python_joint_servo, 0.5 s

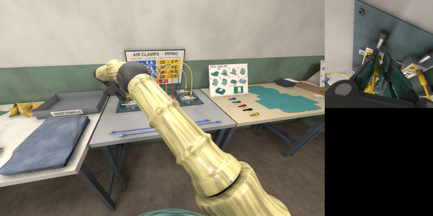R joints 116 -18 15 41 -32 -88 121, 954 24 82, -2 -49 -87, 100 -6 1, 12. Torso joints 443. Base. Head -18 34. Camera 134 -28 510, 78 -26 -57, -32 -95 0
arm.servo_j([2.032, -0.314, 0.255, 0.714, -0.551, -1.543, 2.119])
arm.gripper.move(0.012)
torso.move(0.443)
base.move(0.000, 0.000, 0.000)
head.move(-0.321, 0.601)

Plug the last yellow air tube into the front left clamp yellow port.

arm.servo_j([2.016, -0.314, 0.249, 0.727, -0.547, -1.517, 2.129])
arm.gripper.move(0.000)
